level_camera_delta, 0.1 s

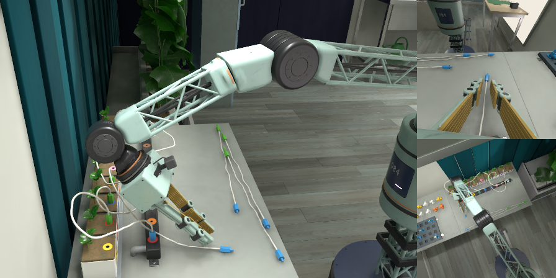R 14 703 774, 68 73 -4, -7 1 -100, 24. Base. Camera 1583, 2 49 87, 100 -4 0

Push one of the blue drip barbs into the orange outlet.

R504505499498502498500 B500500500
